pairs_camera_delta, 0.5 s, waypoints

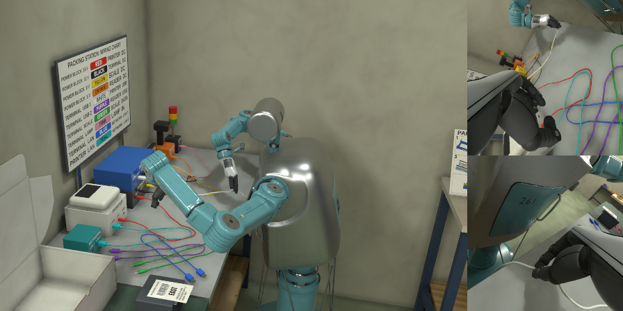R 4 144 1999, 13 90 41, 13 39 -91, 0, tips 18 40 125, 20 53 126, 6 45 63. L -252 159 1572, -30 85 43, -20 38 -90, 12, tips 18 -28 106, 18 -66 107, 7 -43 74. Base. Camera 974, 4 -92 -40

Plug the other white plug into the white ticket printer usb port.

R: position x=-84 y=-58 z=-57 thumb thumb_x=-1 thumb_y=+16 thumb_z=-6 index index_x=-1 index_y=-16 index_z=-7 middle middle_x=+0 middle_y=+0 middle_z=+0 | L: position x=+0 y=+0 z=+0 grip=+1 thumb thumb_x=+0 thumb_y=-1 thumb_z=+0 index index_x=+0 index_y=-1 index_z=+0 middle middle_x=+0 middle_y=+0 middle_z=+0
